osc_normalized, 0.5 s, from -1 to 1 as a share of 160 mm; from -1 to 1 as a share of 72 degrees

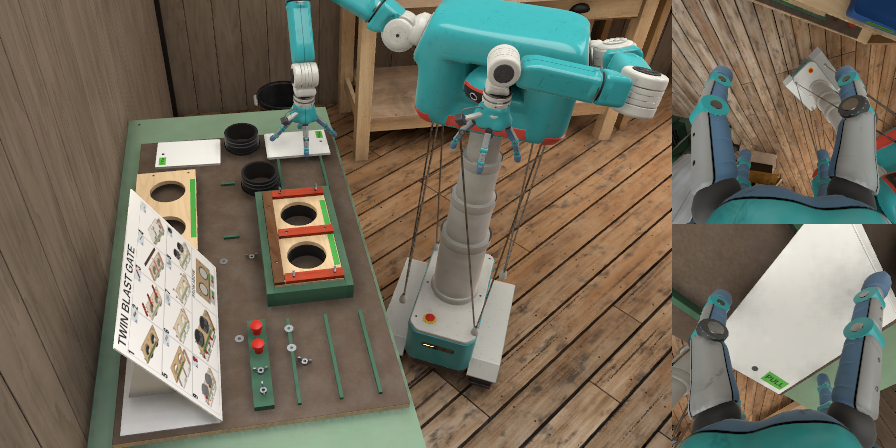R 186 -515 46, 1 -3 -100, -87 -49 0, 126, tips 0 -73 123, 92 0 112, 0 73 123, -96 0 109. L 418 27 295, 0 0 -100, 0 -100 0, 126, tips 0 73 123, 73 0 123, 0 -73 123, -73 0 123. Base. Camera 1672 87 1135, -71 -23 -67, -33 94 2

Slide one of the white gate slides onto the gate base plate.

[0.003, -0.001, -0.056, 0.000, 0.000, 0.000, -1.00, 0.000, 0.000, 0.000, 0.000, 0.000, 0.000, 0.000, 0.000, 0.000, 0.000, 0.000, 0.000, 0.000, 0.000, 0.000, 0.000, 0.000, 0.000, -1.00, 0.000, 0.000, 0.000, 0.000, 0.000, 0.000, 0.000, 0.000, 0.000, 0.000, 0.000, 0.000, 0.000, 0.000, 0.000]
